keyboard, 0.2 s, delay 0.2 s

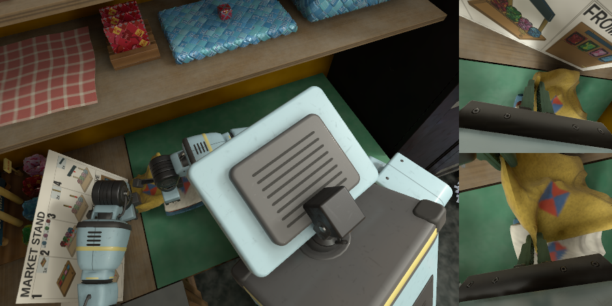R -238 896 382, -14 99 9, -35 -13 93, 8. L -349 882 326, -6 99 16, -32 -17 93, 7. Base. Camera 980, -3 86 52, 100 4 0

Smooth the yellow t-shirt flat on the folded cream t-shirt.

R> r14 w3 i2 j1 x1 L> a1 r10 w3 i2 j1 x1
